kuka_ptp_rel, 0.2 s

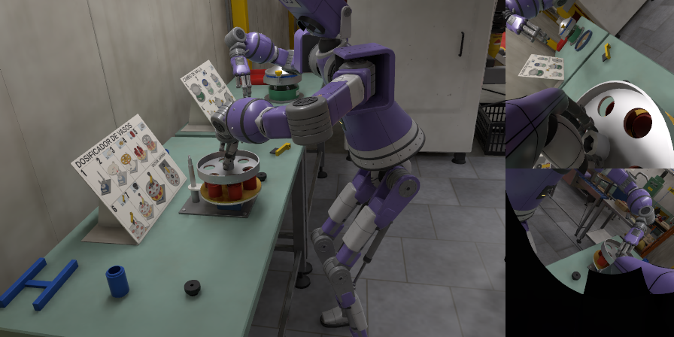R joints 27 73 22 115 118 -102 -58, 327 -331 264, 0 0 -100, 0 100 0, 51, tips 15 14 124, 24 80 126, 6 80 125, -10 40 66. L joints 112 56 -98 114 110 -46 -64, 442 92 157, 25 -10 -96, 26 97 -4, 24, tips 14 -26 124, 23 -66 125, 5 -64 125, -10 -43 56. Torso joints 441. Base. Camera 476 1312 713, -8 -90 -43, -99 13 -8

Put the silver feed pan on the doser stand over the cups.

L: PTP_REL {A1 -1.50, A2 -0.32, A3 -0.29, A4 -0.57, A5 -0.84, A6 0.98, A7 -0.70}
L: GRIP(8.8)
